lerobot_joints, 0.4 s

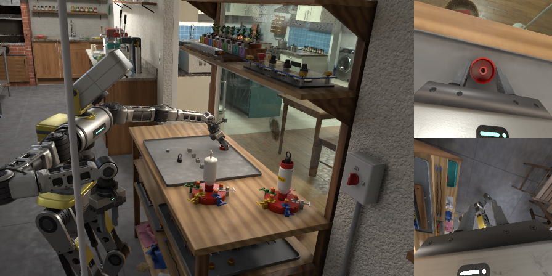R joints 100 93 -96 130 -88 93 -113, 297 -362 101, 0 0 -100, -50 -87 0, 37. L joints 76 52 -84 24 -88 49 -1, 577 653 24, 46 25 -85, 47 -88 0, 52. Torso joints 420. Base. Camera 736 -1314 796, -12 93 -35, 99 15 5
{"right_j1.pos": 100.3, "right_j2.pos": 92.6, "right_j3.pos": -96.2, "right_j4.pos": 129.9, "right_j5.pos": -87.7, "right_j6.pos": 93.4, "right_j7.pos": -112.6, "right_grip.pos": 33, "left_j1.pos": 76.5, "left_j2.pos": 52.4, "left_j3.pos": -84.2, "left_j4.pos": 24.1, "left_j5.pos": -88.4, "left_j6.pos": 48.8, "left_j7.pos": -0.7, "left_grip.pos": 47, "t1.pos": 419.5, "forward.pos": 0.0, "left.pos": 0.0, "turn_left.pos": 0.0}

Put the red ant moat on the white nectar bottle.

{"right_j1.pos": 100.3, "right_j2.pos": 92.6, "right_j3.pos": -96.2, "right_j4.pos": 129.9, "right_j5.pos": -87.7, "right_j6.pos": 93.4, "right_j7.pos": -112.6, "right_grip.pos": 33, "left_j1.pos": 86.7, "left_j2.pos": 62.0, "left_j3.pos": -87.2, "left_j4.pos": 46.9, "left_j5.pos": -95.5, "left_j6.pos": 59.2, "left_j7.pos": 7.9, "left_grip.pos": 38, "t1.pos": 419.5, "forward.pos": 0.0, "left.pos": 0.0, "turn_left.pos": 0.0}
